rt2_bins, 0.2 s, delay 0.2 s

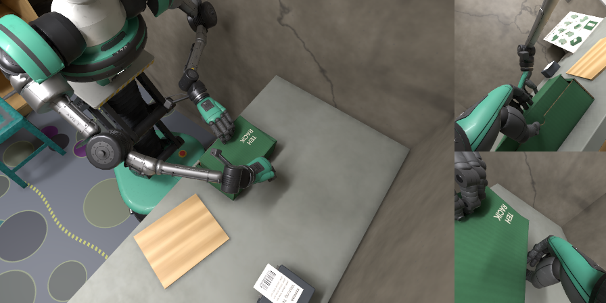R 600 41 855, 3 14 -99, 25 96 14, 10, tips 15 34 124, 21 59 125, 4 59 125, -13 60 122, -27 62 109. L 429 62 896, 58 -7 -81, -75 33 -57, 36, tips 16 -24 124, 20 -76 125, 4 -73 124, -12 -69 122, -27 -71 109. Base. Camera 754 -345 1755, -28 38 -88, 80 61 1

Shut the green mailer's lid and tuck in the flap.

0 128 128 128 128 128 128 228 128 128 128 128 128 128 128 128 128 128 128 128 128 128 128 126 128 125 122 131 125 120 128 136 128 128 120 128 128 120 128 128 119 128 128 119 128 128 128 128
